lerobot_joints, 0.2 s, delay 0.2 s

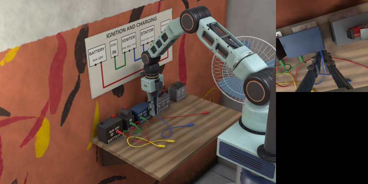R joints 8 58 0 77 -1 46 -8, 609 -79 53, -3 0 -100, 1 -100 0, 10. Torso joints 412. Base. Camera -481 1093 986, 63 -62 -46, -72 -70 -5
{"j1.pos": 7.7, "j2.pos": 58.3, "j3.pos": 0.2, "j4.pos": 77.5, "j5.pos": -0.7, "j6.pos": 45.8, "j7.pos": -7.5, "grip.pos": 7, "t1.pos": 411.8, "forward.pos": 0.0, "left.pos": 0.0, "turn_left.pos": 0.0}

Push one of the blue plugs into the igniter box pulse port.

{"j1.pos": 7.5, "j2.pos": 60.2, "j3.pos": 0.3, "j4.pos": 73.2, "j5.pos": -0.6, "j6.pos": 46.7, "j7.pos": -7.4, "grip.pos": 0, "t1.pos": 411.6, "forward.pos": -0.1, "left.pos": 0.0, "turn_left.pos": 0.0}
